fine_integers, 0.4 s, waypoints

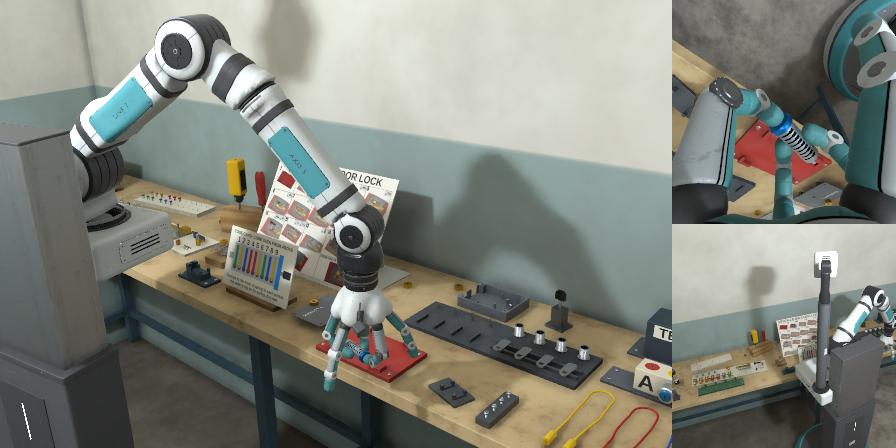R 168 -546 94, 0 0 -100, 43 90 0, 28, tips 0 -15 131, 88 -29 145, 15 20 132, -15 20 132, -88 -29 145. Base. Camera -734 -1103 750, 78 52 -35, 54 -84 -5
16768,-54648,9412,6877,30649,76,2766,0,-1498,13074,8849,-2909,14496,1507,2032,13197,-1530,2003,13158,-8849,-2907,14496,0,0,0

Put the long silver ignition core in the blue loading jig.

15371,-53208,9012,3127,31259,87,1288,0,-1380,12976,8896,-2951,14537,926,1902,12981,-933,1889,12887,-8896,-2950,14537,-4,26,0
